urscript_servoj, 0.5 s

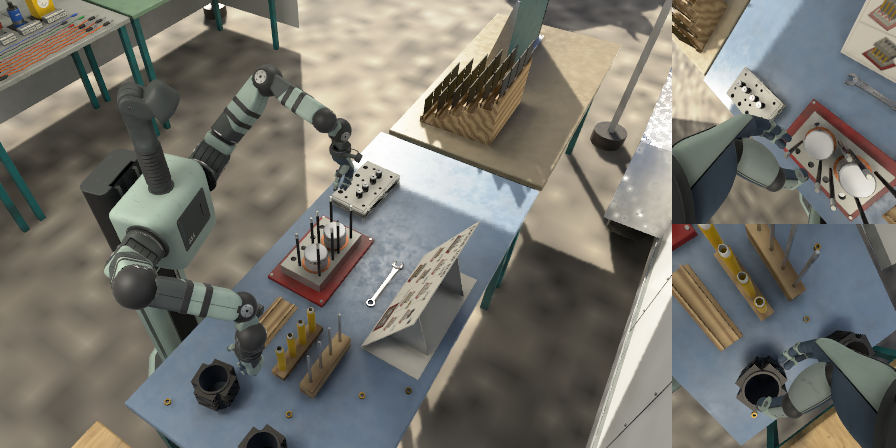R joints 142 34 22 103 57 -46 -29, 384 -289 205, -77 14 -62, 62 -10 -78, 52, tips 12 7 104, 20 72 105, 5 72 105, -8 34 56. L joints 151 38 29 97 71 -40 26, 457 310 281, -14 -56 -82, -21 -79 57, 40, tips 12 -13 104, 20 -65 105, 6 -66 106, -8 -34 55. Torso joints 722. Base. Camera 847 -834 1428, -23 64 -74, 95 32 -1
servoj([2.4779, 0.5850, 0.3842, 1.7911, 0.9975, -0.8114, -0.5103]) # right
rq_move(90) # right
set_thumb([0.012, 0.007, 0.104]) # right
set_index([0.020, 0.072, 0.105]) # right
set_middle([0.005, 0.072, 0.105]) # right
set_ring([-0.008, 0.034, 0.056]) # right
servoj([2.6280, 0.6562, 0.5060, 1.6875, 1.2404, -0.6930, 0.4569]) # left
rq_move(129) # left
set_thumb([0.012, -0.013, 0.104]) # left
set_index([0.020, -0.065, 0.105]) # left
set_middle([0.006, -0.066, 0.106]) # left
set_ring([-0.008, -0.034, 0.055]) # left
set_torso([0.722])
set_base([0.000, 0.000, 0.0000])

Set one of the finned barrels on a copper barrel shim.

servoj([2.5253, 0.6706, 0.2821, 1.9297, 0.9784, -0.6958, -0.6290]) # right
rq_move(89) # right
set_thumb([0.012, 0.007, 0.105]) # right
set_ring([-0.008, 0.033, 0.055]) # right
servoj([2.6277, 0.6538, 0.5035, 1.6828, 1.2418, -0.6969, 0.4516]) # left
set_thumb([0.013, -0.013, 0.104]) # left
set_middle([0.005, -0.066, 0.106]) # left
set_base([0.000, 0.000, -0.0002])
